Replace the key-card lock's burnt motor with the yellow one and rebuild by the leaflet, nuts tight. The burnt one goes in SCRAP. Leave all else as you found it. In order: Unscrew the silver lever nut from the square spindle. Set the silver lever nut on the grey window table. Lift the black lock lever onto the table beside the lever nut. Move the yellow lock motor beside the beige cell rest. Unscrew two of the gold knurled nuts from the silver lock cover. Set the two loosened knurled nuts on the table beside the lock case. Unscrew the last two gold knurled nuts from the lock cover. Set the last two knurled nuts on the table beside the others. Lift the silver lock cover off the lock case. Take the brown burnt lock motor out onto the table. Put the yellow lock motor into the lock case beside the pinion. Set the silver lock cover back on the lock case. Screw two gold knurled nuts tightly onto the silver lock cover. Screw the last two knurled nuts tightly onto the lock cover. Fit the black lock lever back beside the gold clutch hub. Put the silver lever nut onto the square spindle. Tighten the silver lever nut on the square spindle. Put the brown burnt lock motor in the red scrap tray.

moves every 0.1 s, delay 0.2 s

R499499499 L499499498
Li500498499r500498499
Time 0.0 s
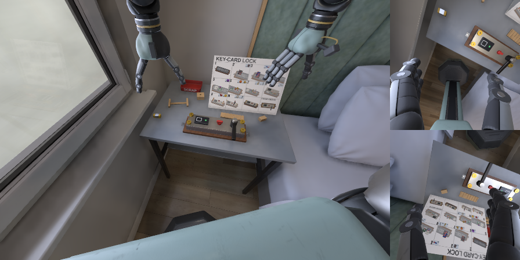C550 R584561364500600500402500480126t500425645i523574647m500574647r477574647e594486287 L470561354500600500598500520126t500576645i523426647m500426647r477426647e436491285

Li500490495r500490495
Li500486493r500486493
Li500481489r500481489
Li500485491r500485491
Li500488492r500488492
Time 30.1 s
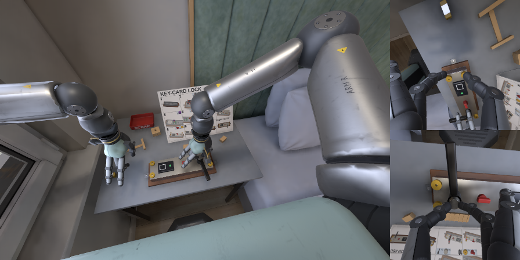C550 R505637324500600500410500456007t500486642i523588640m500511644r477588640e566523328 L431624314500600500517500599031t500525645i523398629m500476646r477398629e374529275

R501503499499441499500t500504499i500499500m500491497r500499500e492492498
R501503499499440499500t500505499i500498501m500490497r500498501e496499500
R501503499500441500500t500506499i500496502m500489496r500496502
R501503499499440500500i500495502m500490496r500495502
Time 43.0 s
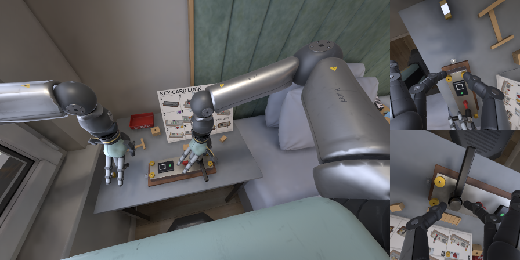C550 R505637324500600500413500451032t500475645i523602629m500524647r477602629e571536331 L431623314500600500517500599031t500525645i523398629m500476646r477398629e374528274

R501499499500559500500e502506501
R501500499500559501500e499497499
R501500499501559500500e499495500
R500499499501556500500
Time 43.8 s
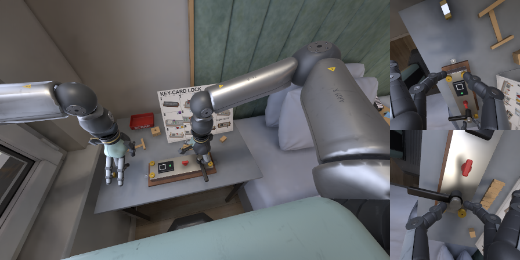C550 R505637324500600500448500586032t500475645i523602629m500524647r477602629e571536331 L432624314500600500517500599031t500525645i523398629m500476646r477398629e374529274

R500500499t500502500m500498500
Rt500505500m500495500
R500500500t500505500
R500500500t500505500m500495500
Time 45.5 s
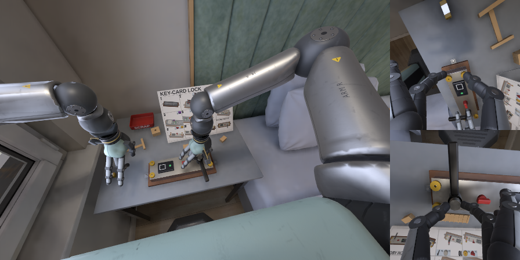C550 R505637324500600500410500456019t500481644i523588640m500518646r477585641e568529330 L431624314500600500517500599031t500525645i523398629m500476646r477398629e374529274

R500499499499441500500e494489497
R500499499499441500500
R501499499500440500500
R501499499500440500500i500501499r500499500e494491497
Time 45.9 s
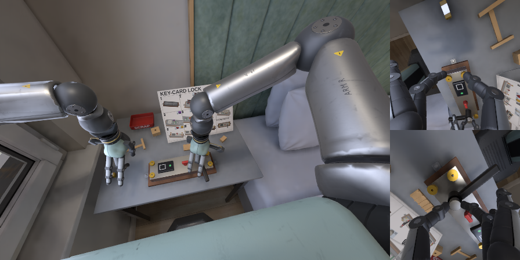C550 R505637324500600500478500403019t500481644i523584643m500518646r477579645e566525329 L432624314500600500517500599031t500525645i523398629m500476646r477398629e374529274

R501499499500441500500
R500499499500441500500
R500499499500440499500i500498501e491490497
R501499499500440499500e495495499
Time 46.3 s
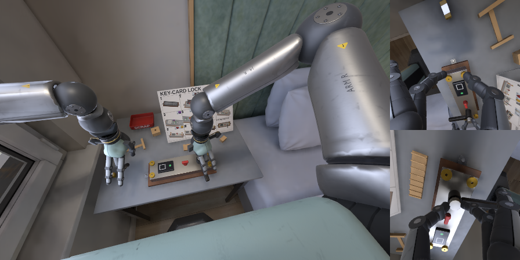C550 R505637324500600500562500422019t500481644i523584643m500518646r477577645e564520327 L432624314500600500517500599031t500525645i523398629m500476646r477398629e374528274

R501499499499440500500
R501499499499441500500
R501499500500441500500e501503501
R501499499500440500500
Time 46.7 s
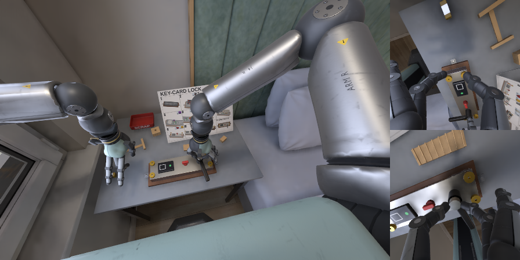C550 R505637324500600500600500500019t500481644i523582643m500518646r477577645e562518327 L432624314500600500517500599031t500525645i523398629m500476646r477398629e374529274

R500499499500440500500
R500499499500441500500
R500499499500441499500
R500499499500446500500
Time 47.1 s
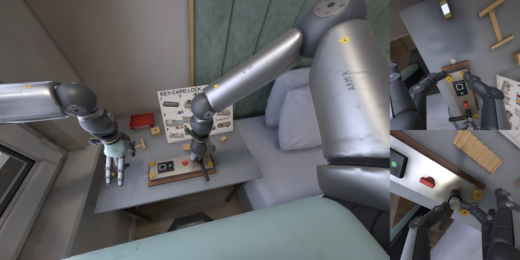C550 R505637324500600500562500579019t500481644i523582644m500518646r477577645e561517326 L431624314500600500517500599031t500525645i523398629m500476646r477398629e374529274

R501500500500466500500
R501499500500488500500
hold
R500500499500500500500
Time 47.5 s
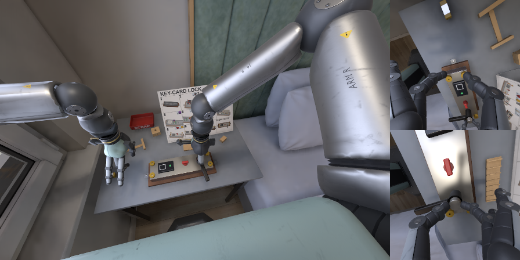C550 R505637324500600500493500600019t500481644i523582644m500518646r477577645e559514325 L432624314500600500517500599031t500525645i523398629m500476646r477398629e374529274

Rt500510497i500499500m500484494
Rt500503499m500494498
R501499499t500499500i500501500m500501500
Ri500501500
Rt500499500
Rm500501500
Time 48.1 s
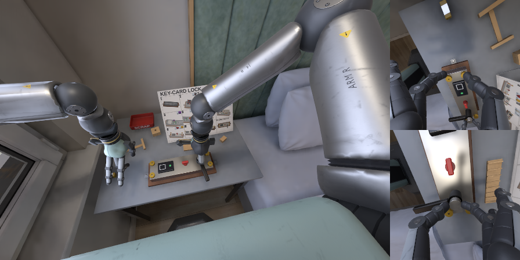C550 R505637324500600500491500600022t500480645i523583643m500520646r477577645e559514325 L432624314500600500517500599031t500525645i523398629m500476646r477398629e374529274

Rt500497500m500502500
Rt500496500m500503500
Ri500501499r500502499
Ri500510494m500502500r500513493
R501500499500504500500i500512492r500514492
R501500499500525500500t500499500i500512492r500514492
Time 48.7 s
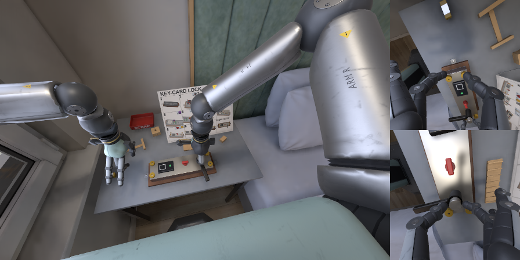C550 R505637324500600500491500600029t500476645i523583643m500523647r477579645e559514325 L432624314500600500517500599031t500525645i523398629m500476646r477398629e374529274

R500499500500547500500i500510492r500512492
R500499499500558501500i500509493r500510492e507510504
R501500499501559501500i500506495r500507494
R501499499501559500500
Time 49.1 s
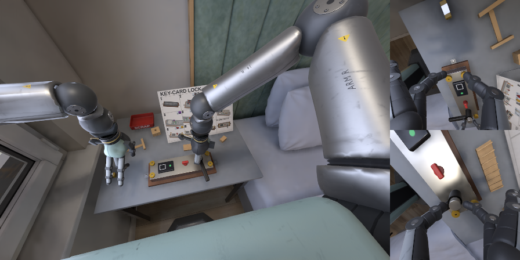C550 R505637324500600500538500593031t500475645i523597633m500523647r477597634e560516326 L432624314500600500517500599031t500525645i523398629m500476646r477398629e374529274

R501499499500559500500i500501499
R501499499500559500500i500502498e505510503
R501500499500559500500r500501499
R500499499501559500500
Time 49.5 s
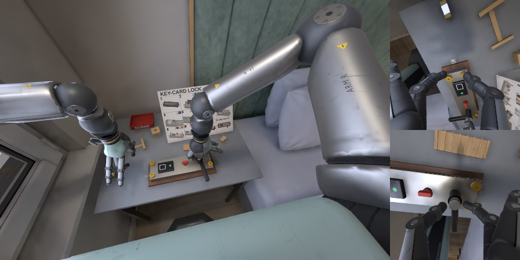C550 R505637324500600500596500528031t500475645i523601631m500523647r477602630e564521328 L432624314500600500517500599031t500525645i523398629m500476646r477398629e374529274

R500500499501559500500e503509503
R501500499501559501500
R501499499500560501500
R501499499500559500500e504510503
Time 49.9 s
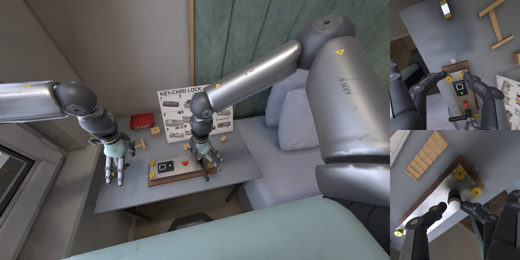C550 R505637324500600500582500443031t500475645i523601631m500523647r477602629e566525329 L431624314500600500517500599031t500525645i523398629m500476646r477398629e374529274

R500500500500560500500
R500500499500559500500
R501499499500560500500e502509501
R501499499501559500500
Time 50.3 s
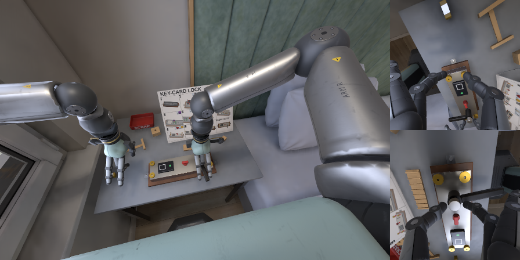C550 R505637324500600500506500400031t500475645i523601631m500523647r477602629e568530330 L431624314500600500517500599031t500525645i523398629m500476646r477398629e374529274

R500499499501560500500
R500500499500560500500e502508502
R501500499500560500500
R501499499500559500500
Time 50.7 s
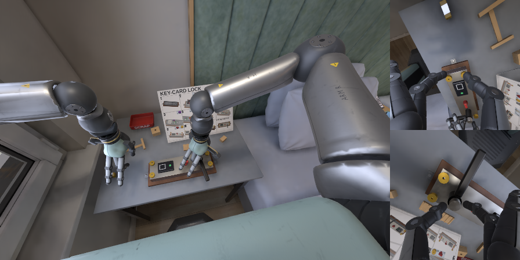C550 R505637324500600500426500433031t500475645i523601631m500523647r477602629e570533331 L432623314500600500517500599031t500525645i523398629m500476646r477398629e374528274

R501499499501560500500e499498500
R501499499501560500500e497493499
R500499499501558501500 L500499499
R500500499500559501500
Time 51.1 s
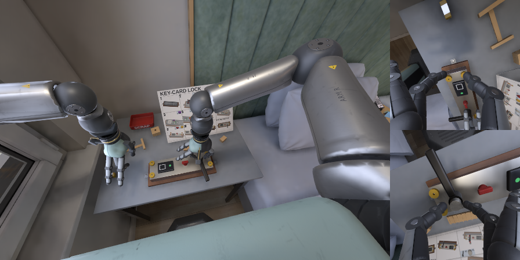C550 R505637324500600500401500517031t500475645i523601631m500523647r477602629e570535331 L431624314500600500517500599031t500525645i523398629m500476646r477398629e374529274

R501500499500556500500e503508502
R501499500500535500500
R500499499
hold
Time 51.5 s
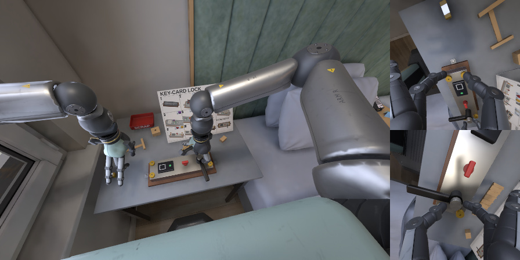C550 R505637324500600500445500583031t500475645i523601631m500523647r477602629e571538331 L431624314500600500517500599031t500525645i523398629m500476646r477398629e374529274

hold
R500500500500500500500t500501500i500502498m500498500
Rt500504500m500495500
R500500499
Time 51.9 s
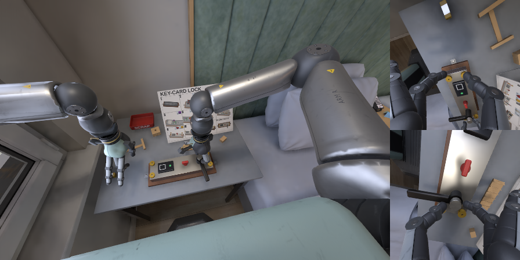C550 R505637324500600500448500586031t500475645i523601631m500523647r477602629e571538331 L431624314500600500517500599031t500525645i523398629m500476646r477398629e374529274

Rt500504500i500502498m500495500
Rt500504500
R500499499500496500500t500502499i500502498m500495498r500499501
R500499499500475500500t500507498i500499500m500486495r500497503
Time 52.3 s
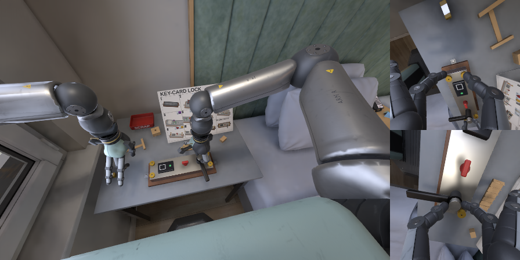C550 R505638324500600500448500586023t500478645i523600631m500519647r477602629e571538331 L431624314500600500517500599031t500525645i523398629m500476646r477398629e374529274

R501499500500453500500t500513495i500496503m500479491r500494505e497493499
R501499499500443500500i500494504m500479491r500494505
R501499499500441500500t500515494i500495503m500479491r500494505
R500499499500441500500i500498502r500494505e495489498
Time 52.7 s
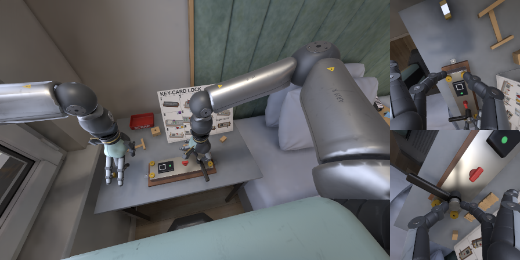C550 R505638324500600500415500553020t500480644i523594636m500517646r477599632e570536331 L431624314500600500517500599031t500525645i523398629m500476646r477398629e374529274

R500499499500441500500r500493505
R500499499500440500500t500514495i500501499r500493504
R501499500500440500500r500493504e495491498
R501499500500441500500i500498501r500493504
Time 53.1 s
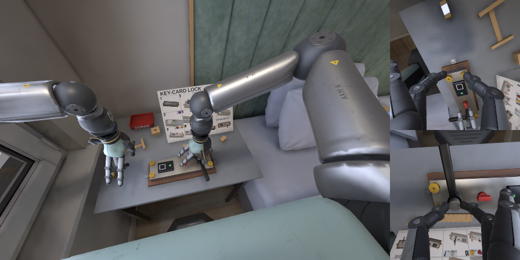C550 R505637324500600500406500466019t500480644i523590640m500517646r477591638e569532330 L431623314500600500517500599031t500525645i523398629m500476646r477398629e374528274

R500499499500441500500i500496502r500493504
R500499499500440499500i500495503r500494503e493489498
R500499499500440499500
R500499499499440500500i500496502r500496501
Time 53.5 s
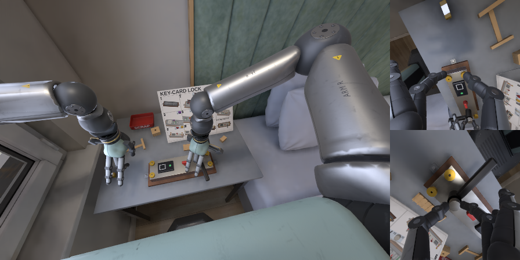C550 R505637324500600500467500406019t500480644i523586641m500517646r477583643e568528330 L431624314500600500517500599031t500525645i523398629m500476646r477398629e374529274

R500499499499440500500e496492498
R501499499500441500500
R500499499500440500500i500498501e493489497
R500499499500441500500
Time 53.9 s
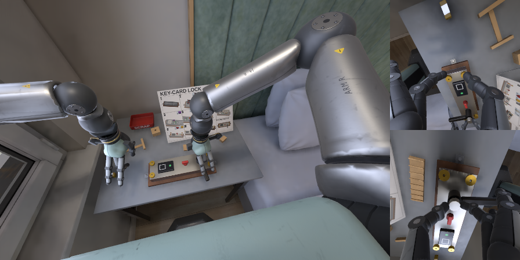C550 R505637324500600500554500416019t500480644i523582644m500517646r477578645e565524329 L431624314500600500517500599031t500525645i523398629m500476646r477398629e374529274

R500499500500441500500e493489496
R500499499500441500500
R500499499500440500500e499499500
R500499499500440500500
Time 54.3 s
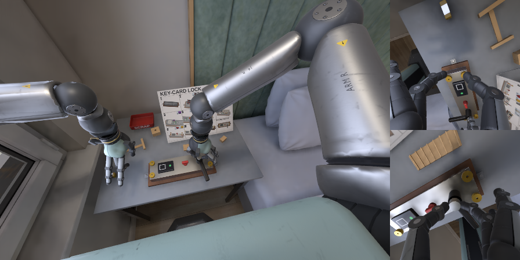C550 R505637324500600500599500489019t500480644i523580644m500517646r477578645e562519327 L431624314500600500517500599031t500525645i523398629m500476646r477398629e374528274

R501499499499441500500
R501499499500441499500e501503501
R500499499500440499500
R500499499500440500500
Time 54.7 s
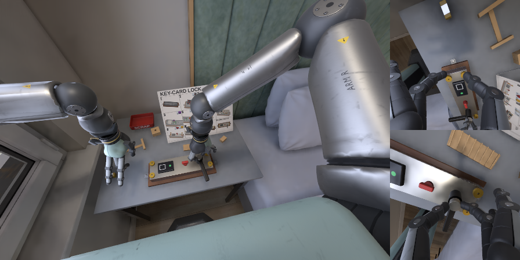C550 R505637324500600500571500570019t500480644i523580644m500517646r477578645e561517326 L431624314500600500517500599031t500525645i523398629m500476646r477398629e374529274

R501499499500444500500
R501499499500465500500
hold
hold
